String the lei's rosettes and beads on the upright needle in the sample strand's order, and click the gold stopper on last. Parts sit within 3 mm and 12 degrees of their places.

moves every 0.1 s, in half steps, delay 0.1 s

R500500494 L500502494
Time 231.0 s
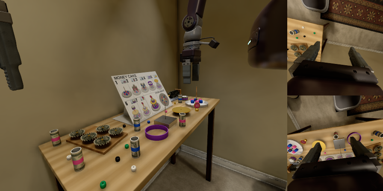C512 R546517390500600500437500422094e561394370 L445501281499600501436500423094e489394271

B502497500
B505488499
B511476498
B516465498
B520456497
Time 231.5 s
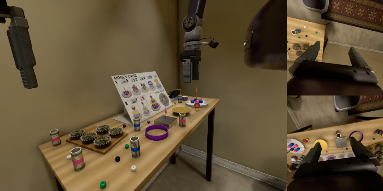C512 R548516397500600500437500423094e563394375 L447501287499600501436500423094e490394276

B524448496
B526444496
R495500493 L495504493 B527441496
B526444496
B525447497
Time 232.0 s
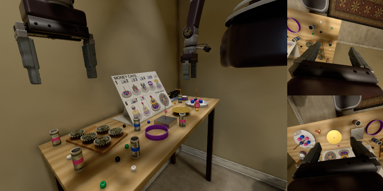C512 R558517429500600500435499424094e572394405 L455502321499600500435500424094e498394307

B523452497
B519459497
B514467497
B509479499
hold
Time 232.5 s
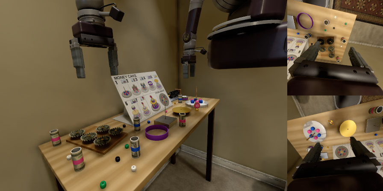C512 R566518454499600499435499424094e581394433 L462501348499600500434499425094e508392335

hold
hold
hold
hold
hold
